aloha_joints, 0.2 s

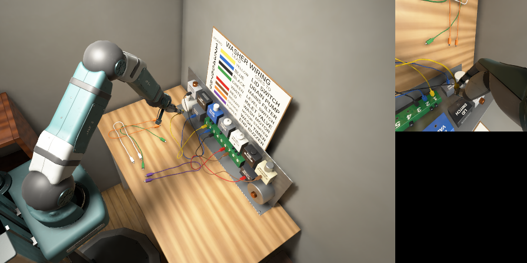R joints -20 48 105 -11 -89, 636 176 206, 66 -40 -64, 8 88 -47, 0, tips 11 36 123, 16 56 125, 7 45 63. Torso joints 860. Base. Camera 110 -425 1134, 44 40 -80, 73 -68 7
[-0.351, 0.842, 1.832, -0.193, -1.551, 0.00, 0.011, 0.036, 0.123, 0.016, 0.056, 0.125, 0.007, 0.045, 0.063, 0.860, 0.000, 0.000, 0.000]

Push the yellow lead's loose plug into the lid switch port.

[-0.337, 0.926, 1.675, -0.119, -1.556, 0.00, 0.018, 0.060, 0.114, 0.020, 0.032, 0.113, 0.007, 0.045, 0.063, 0.860, 0.000, 0.000, -0.001]
